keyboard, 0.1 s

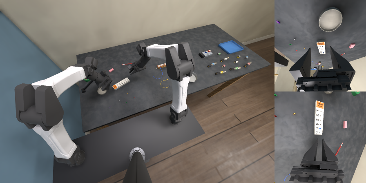R -52 581 481, -47 88 5, -55 -33 77, 14. L -235 604 373, 40 87 28, -59 1 81, 62. Camera 688, 0 88 48, 100 0 0

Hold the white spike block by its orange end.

esc
